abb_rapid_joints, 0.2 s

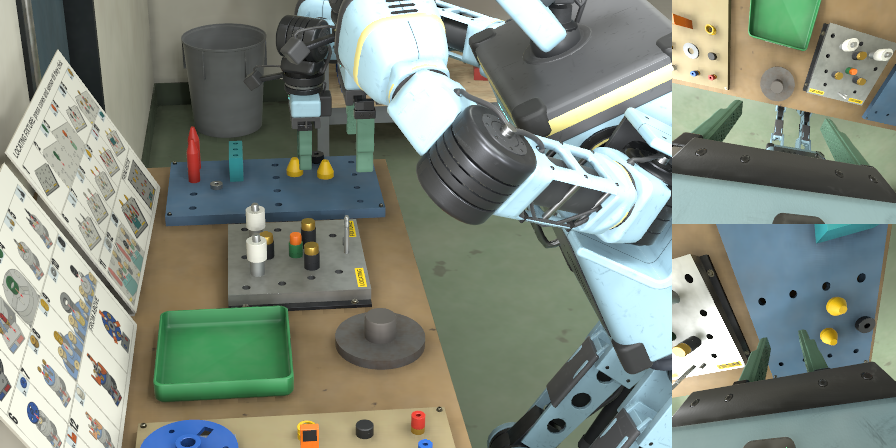R joints 120 56 -86 116 -85 96 -120, 449 -258 75, 1 0 -100, 0 -100 0, 41. L joints 143 38 -78 106 -59 110 -104, 401 163 281, 0 0 -100, 0 -100 0, 110. Torso joints 417. Base. Camera 541 1476 855, -7 -88 -46, -100 9 0
T_ROB_R: MoveAbsJ [119.6,55.8,-85.6,116.1,-84.9,95.6,-119.6], vmax, fine, tool0;
T_ROB_R: g_MoveTo 40.5;
T_ROB_L: MoveAbsJ [143.3,37.5,-77.9,105.6,-59.3,110.2,-103.9], vmax, fine, tool0;
T_ROB_L: g_MoveTo 110.0;
Set_torso [416.8];
Set_base [0.0,0.0,0.0];

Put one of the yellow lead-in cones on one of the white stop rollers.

T_ROB_R: MoveAbsJ [118.3,64.4,-85.0,120.5,-85.4,95.7,-123.8], vmax, fine, tool0;
Set_base [-0.1,0.1,0.0];
